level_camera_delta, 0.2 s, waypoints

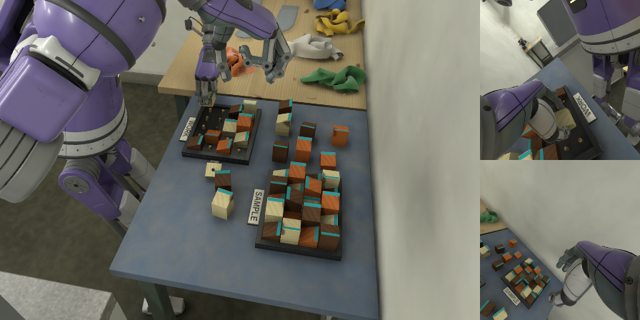R 10 320 506, 1 100 0, 100 -1 5, 51, tips 15 14 124, 24 80 126, 6 80 125, -10 40 66. L -100 640 892, 1 100 -1, 19 1 98, 33, tips 15 -23 124, 24 -71 125, 7 -71 125, -10 -43 56. Base. Camera 730, -1 71 70, 100 1 0

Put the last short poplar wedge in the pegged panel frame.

R500501500499500500499i500500500r500500499 L503538527501501501485t502476493i499511498m500511496r500501501 B499500500
